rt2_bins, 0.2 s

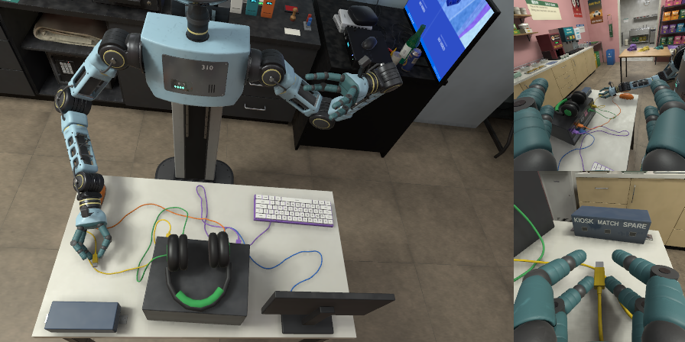R 594 -252 44, 93 22 -28, 23 -97 0, 28, tips 19 -22 131, 19 22 131, -19 13 131, -19 -13 131. L 295 343 483, 40 -91 -7, -91 -39 -14, 112, tips 19 66 131, 19 -66 131, -19 -66 131, -19 66 131. Base. Camera 959 55 1084, -56 15 -82, 2 99 17

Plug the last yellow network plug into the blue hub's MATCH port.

0 145 132 130 128 132 108 190 128 128 128 128 128 128 128 128 128 128 128 128 128 128 128 128 128 128 0 128 128 128 128 128 128 128 128 128 128 128 128 128 128 128
